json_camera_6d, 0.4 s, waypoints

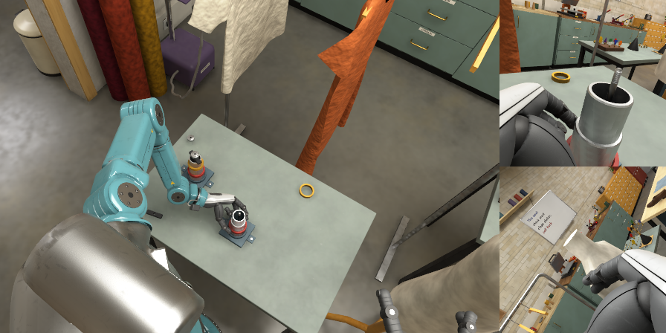R 225 184 495, 20 -85 49, 95 29 11, 96, tips 15 -12 123, 21 106 124, 4 106 125. L -42 183 1256, 46 85 26, -78 52 -35, 37, tips 16 -11 124, 15 -82 125, 6 -45 63. Base. Camera 1247, 8 -48 -87
{"right": {"position": [0.225, 0.184, 0.495], "rotation": [0.229, -0.442, -0.867, 0.952, 0.286, 0.106], "gripper": 0.096, "thumb": [0.015, -0.012, 0.123], "index": [0.021, 0.106, 0.124], "middle": [0.004, 0.106, 0.125]}, "left": {"position": [-0.042, 0.183, 1.256], "rotation": [0.435, 0.040, -0.899, -0.776, 0.524, -0.352], "gripper": 0.037, "thumb": [0.016, -0.011, 0.124], "index": [0.015, -0.082, 0.125], "middle": [0.006, -0.045, 0.063]}, "base": [0.000, 0.000, 0.000]}

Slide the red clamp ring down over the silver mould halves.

{"right": {"position": [0.225, 0.184, 0.495], "rotation": [0.229, -0.442, -0.867, 0.952, 0.286, 0.106], "gripper": 0.096, "thumb": [0.015, -0.012, 0.123], "index": [0.021, 0.106, 0.124], "middle": [0.004, 0.106, 0.125]}, "left": {"position": [-0.038, 0.148, 1.209], "rotation": [0.454, 0.033, -0.891, -0.754, 0.548, -0.363], "gripper": 0.050, "thumb": [0.015, 0.000, 0.124], "index": [0.015, -0.092, 0.125], "middle": [0.006, -0.044, 0.068]}, "base": [0.000, 0.000, 0.000]}
